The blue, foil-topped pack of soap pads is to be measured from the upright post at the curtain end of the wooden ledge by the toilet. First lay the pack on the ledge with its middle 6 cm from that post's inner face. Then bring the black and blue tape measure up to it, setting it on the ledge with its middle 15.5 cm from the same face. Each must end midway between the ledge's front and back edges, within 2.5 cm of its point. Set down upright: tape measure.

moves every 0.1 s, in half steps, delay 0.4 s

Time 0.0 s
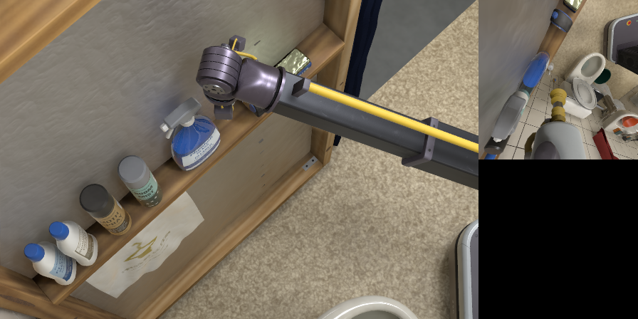C573 R473856381500600500600500496040e496818375

hold
R505508505
R515520512502502501500
R528540526501502502500
R540556537503504503500
R547570548503506505500
R553576551505506505500
R554580553505506505500
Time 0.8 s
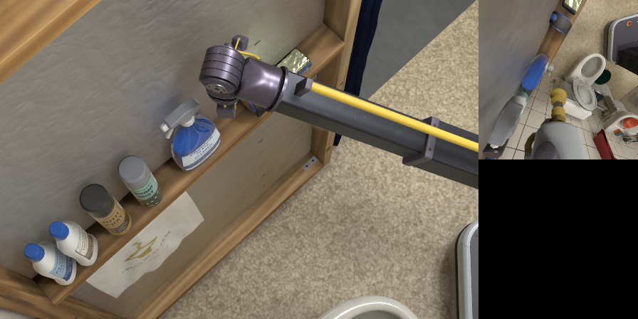C573 R475859382500600501600500495040e497820376

R554582555505506503500
R553582557505506505500
R551582557505504505500
R548580560505504505500
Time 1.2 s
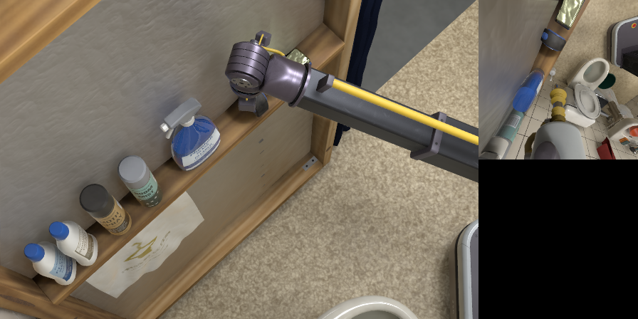C573 R484873391497600503600504492040e507832382

R544580561505506503500
R536574559503506503500
R527568555503504503500
R517554544503504503500
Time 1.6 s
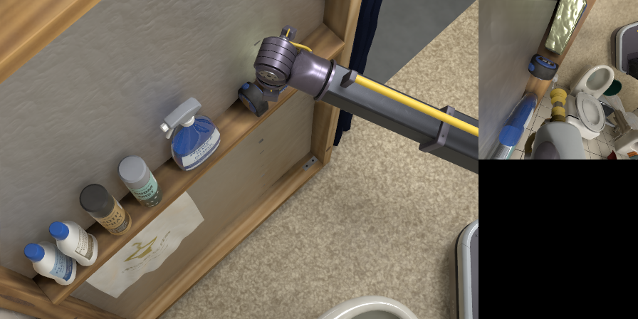C573 R495889403493600506599507488040e519847390

R512542534503504503500
R507526522
hold
hold
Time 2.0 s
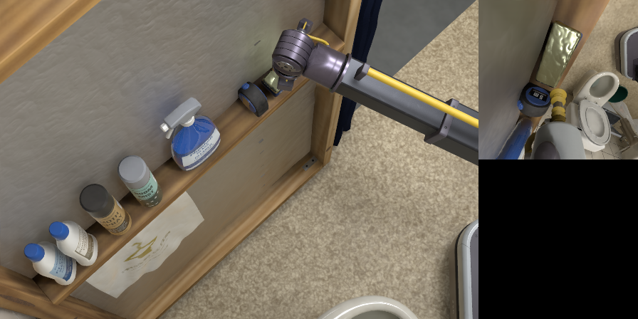C573 R501904414491599509598510485040e527860399

hold
hold
R501502504498512501500
R500504508496524501500
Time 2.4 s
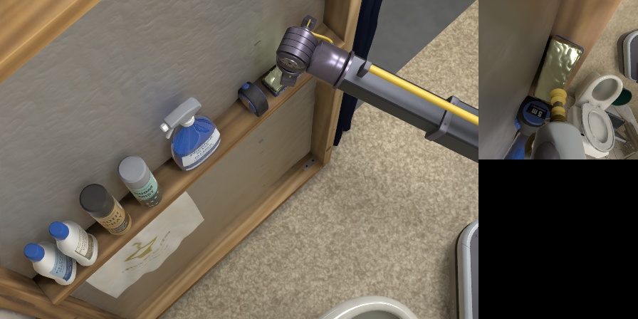C573 R502908418490599510598511484040e529866403

R499506510496532501500
R498508508496532501460
R498512508498524501500
R498516508498516501500
R498516508
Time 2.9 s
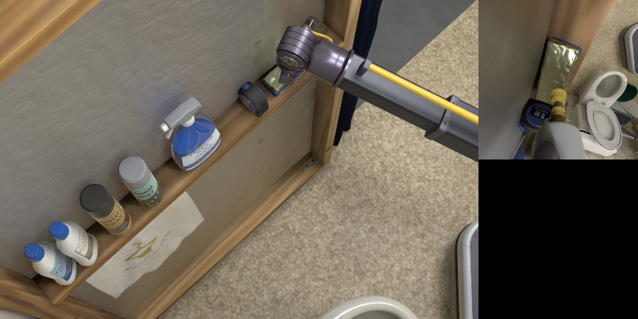C573 R502909419491599509596511474040e529866404

R499514504
R499510502
R499508502
hold
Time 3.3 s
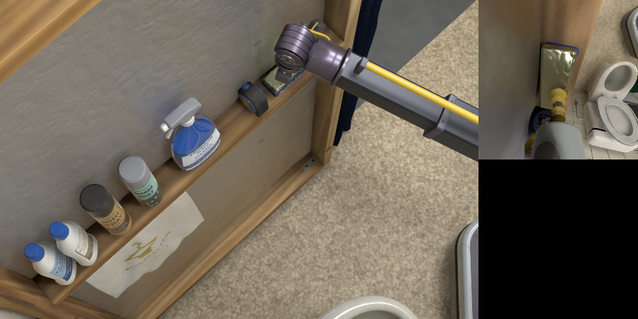C573 R502911420492599509591511459000e528868406

hold
R502498501
R502488499
R502480499
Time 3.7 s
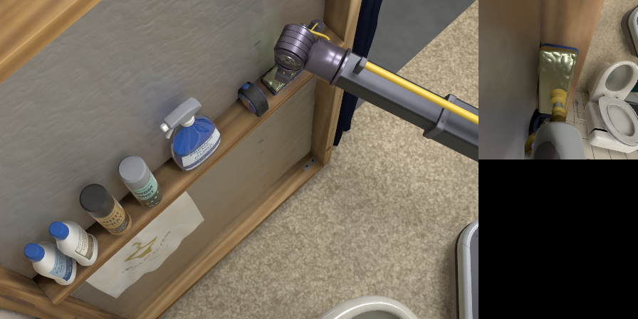C573 R502913421491599509590511459000e528870406

R503474497
hold
R500492500
hold
hold
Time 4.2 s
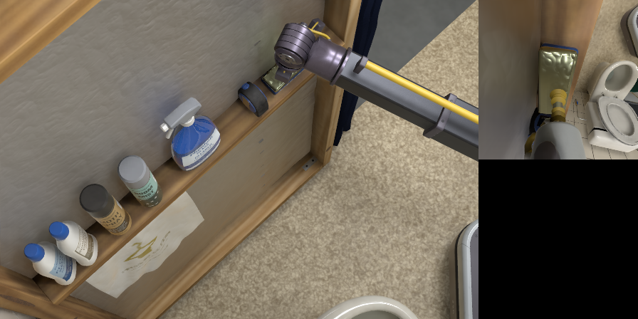C573 R502911421491599509590511459000e528868406

hold
R511500507
R521500516499500498500
R538500530497500497500
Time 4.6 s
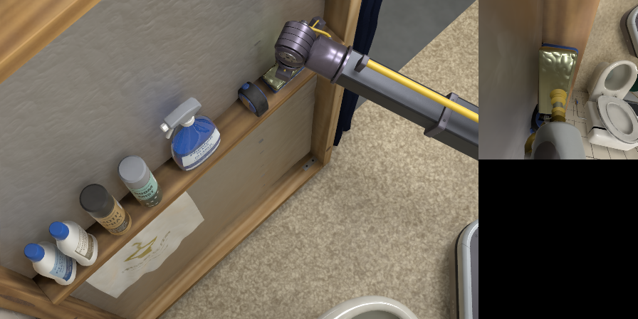C573 R502909421491599509591511459000e529866406

R550498540495500495500
R556498546495500495500
R556498546495500495500
R546506537
R536512528497500497500
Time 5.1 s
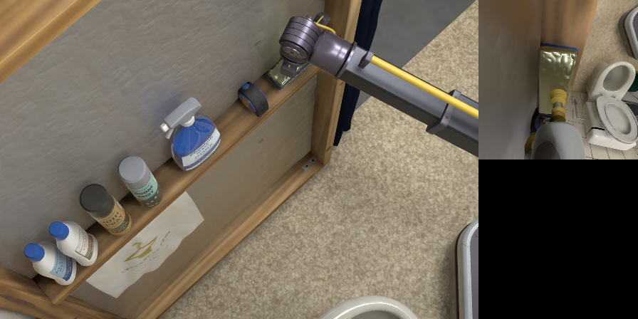C573 R506909424493599508591510459000e531866409

R521518516
R510520509
R503518503
R502512501500500500530
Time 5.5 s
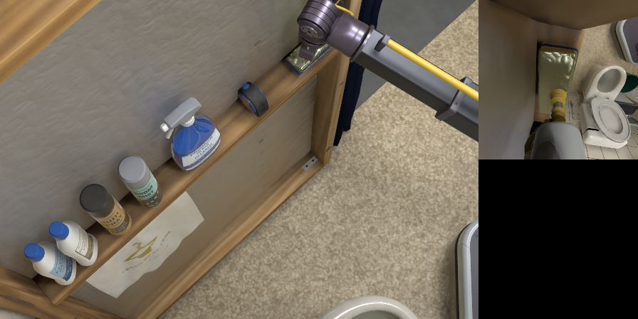C573 R517909432496600504591506459000e540866418

hold
R500502500
hold
hold
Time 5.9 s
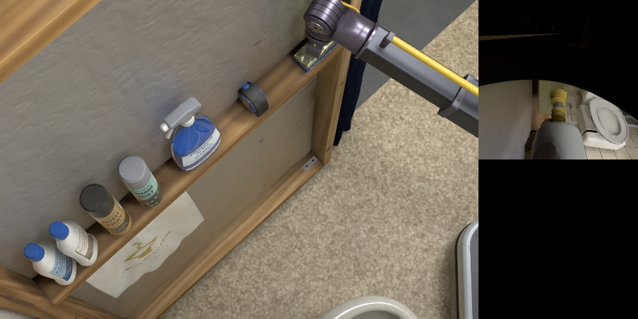C573 R519912434497600503591505459000e542869420

hold
hold
hold
R499486498502498501500
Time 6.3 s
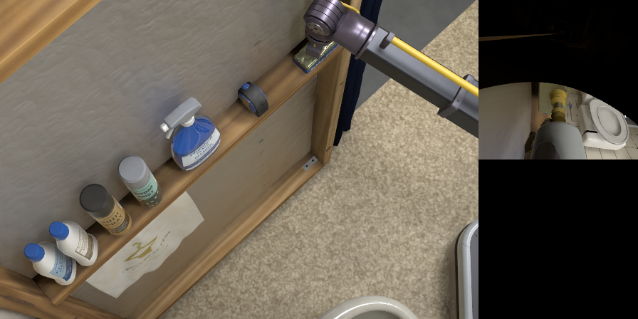C573 R520913434497600503591504459040e542870420

R496468493503496503500
R486450482507492504500
R475442471507490504500
R456444455509490504500
R439452443509488506500
R428466436511486507500
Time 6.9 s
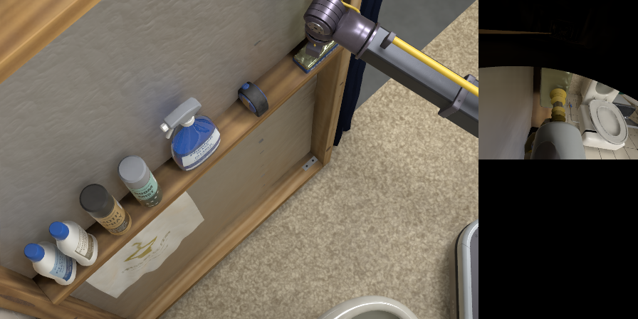C573 R519909433495600505592506460040e542868419

R423476432511486507500
R423486432509486506500
R424492435509488506500
R432502445509488506500
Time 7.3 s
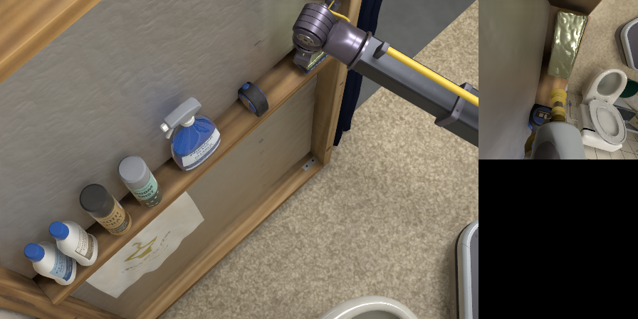C573 R509899424491599510594512468040e537859410

R441512456507490506500
R455518467505492503500
R467516477503494503500
R483510487
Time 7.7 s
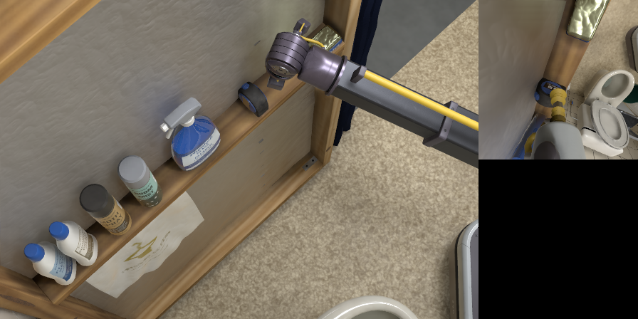C573 R494896411486598516596518478040e525856396

hold
hold
hold
R497512503503500503460
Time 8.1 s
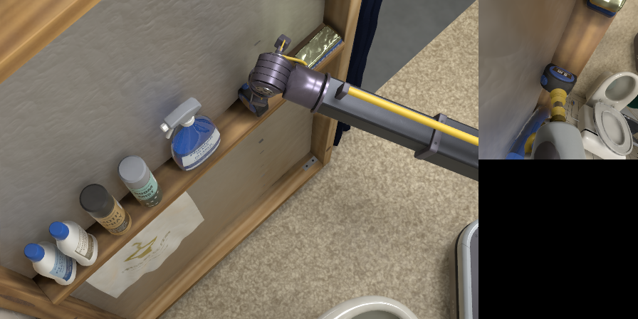C573 R486899405483597519596521484040e518858389

R492522506505500505500
R492526506505500503500
R495518505
R498512501
R498508501
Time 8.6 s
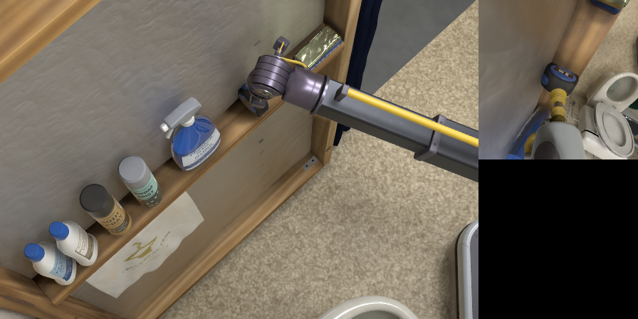C573 R485901405481596520596522484040e517860388

hold
hold
R500494500
R501484498
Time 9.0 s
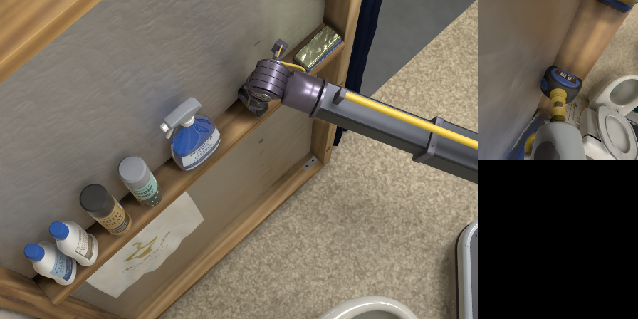C573 R484904406480596521596523484000e517864388

R502476499
R503474497
R502480499
hold
hold
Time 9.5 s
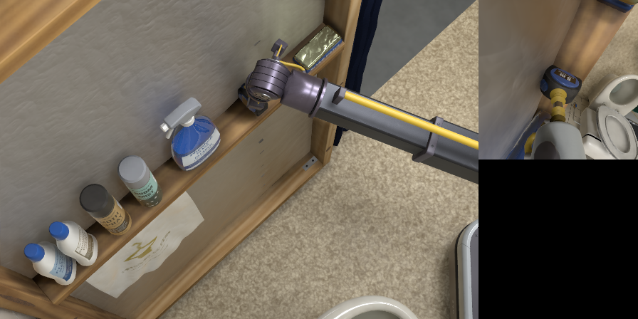C573 R484904406480596521596523484000e517863388

hold
R511498507
R523498516
R542496530
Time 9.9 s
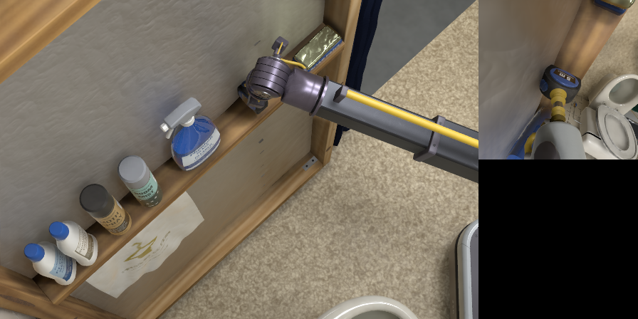C573 R484900405480596521596523484000e517860388

R556496539
R566496546
R566498548
R554504539
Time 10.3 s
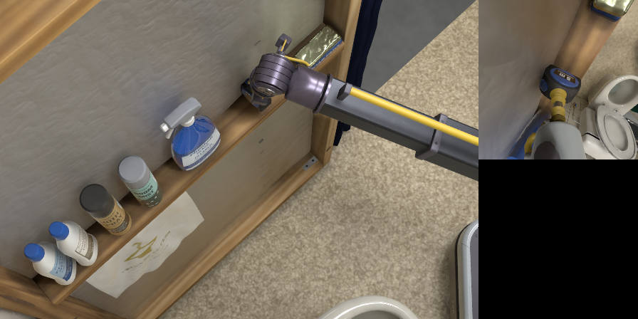C573 R487900408480596521596523484000e519860389

R540510529
R525518517
R512520509
R503516503
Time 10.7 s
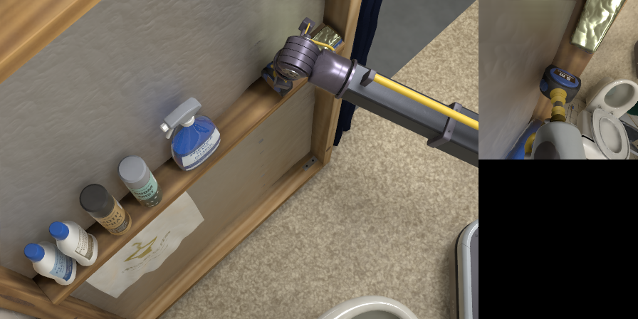C573 R499900417480596521596523484000e530860396

R500512500500500500530
hold
hold
hold
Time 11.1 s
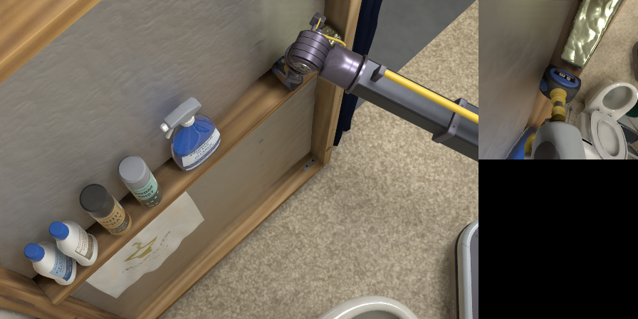C573 R504903420480596521596523484000e535863400

hold
hold
hold
hold
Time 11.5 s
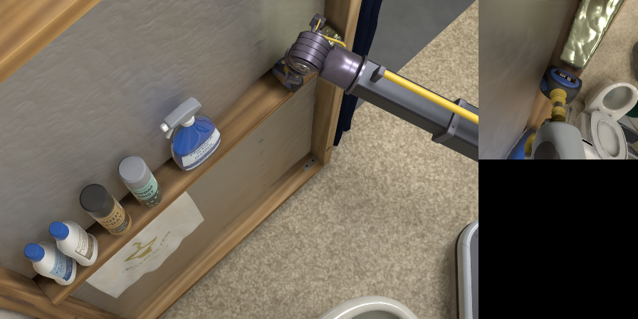C573 R504905420480596521596523484040e535864400

R503486497
R508470492
R518450478
R528438464
R541440445
R552450429
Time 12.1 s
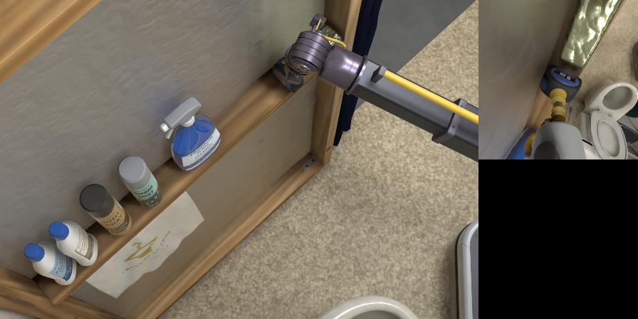C573 R504903419480596521596523484040e536864400

R553462425
R547472432
R536480449
R526486463
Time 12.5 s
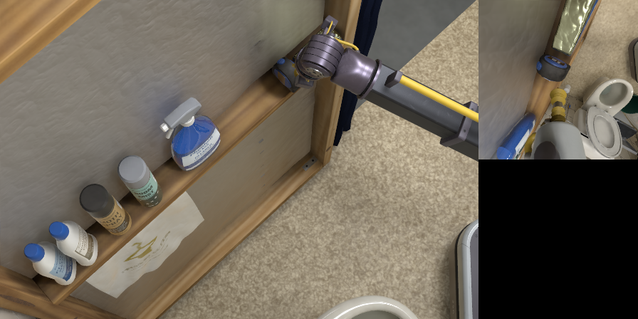C573 R510892411480596521596523484040e541854393

R513492481
hold
hold
hold
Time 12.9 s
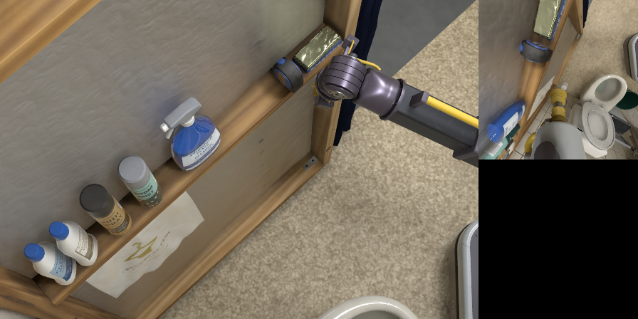C573 R519887399480596521596523484040e550849381

hold
hold
hold
hold
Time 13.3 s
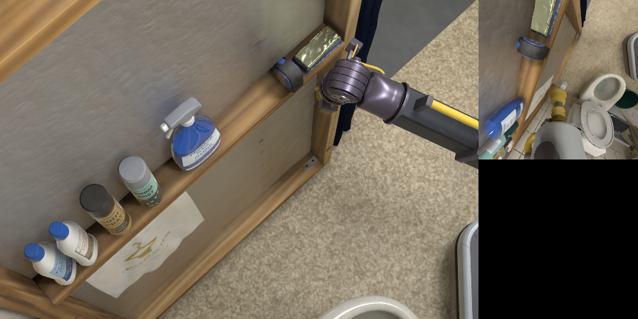C573 R520886397480596521596523484040e552849379

hold
hold
hold
hold
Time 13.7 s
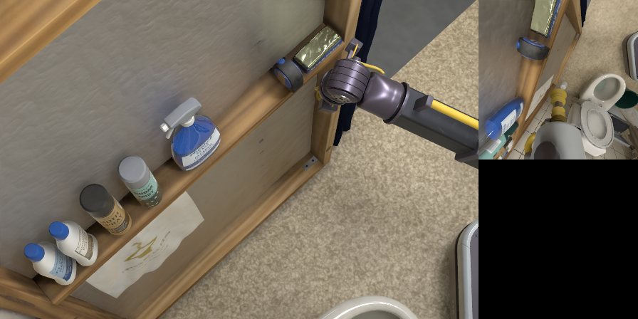C573 R520886397480596521596523484040e552849379

hold
hold
hold
hold
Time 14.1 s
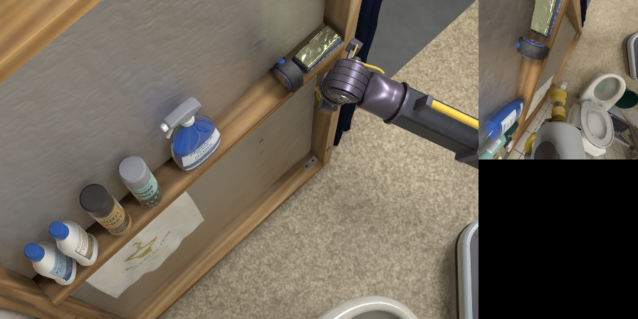C573 R520886397480596521596523484040e552849379

done
